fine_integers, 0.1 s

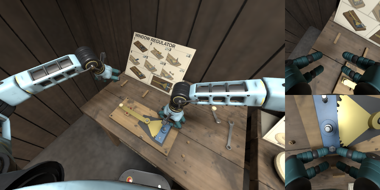R 402 -83 843, 0 0 -100, 52 86 0, 15, tips 19 -16 109, 19 16 109, -19 16 109, -19 -16 109. L 561 267 945, 49 -4 -87, 6 -99 8, 40, tips 19 28 112, 19 -28 112, -19 -28 112, -19 28 112. Base. Camera 129 14 1369, 62 10 -77, 17 -99 0
40232,-8326,84327,-8395,-30256,65,1485,1860,-1551,10868,1857,1555,10880,-1857,1584,10881,-1857,-1583,10868,56139,26714,94522,29754,1207,7804,4032,1855,2823,11245,1857,-2828,11250,-1857,-2805,11228,-1857,2827,11248,0,0,0

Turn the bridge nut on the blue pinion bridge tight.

40238,-8356,84351,-8386,-30258,67,503,1860,-1058,10869,1857,1059,10880,-1857,1092,10880,-1857,-1091,10868,56146,26721,94518,29760,1207,7804,4007,1855,2906,11224,1857,-2824,11259,-1857,-2863,11264,-1857,2850,11238,11,-12,6
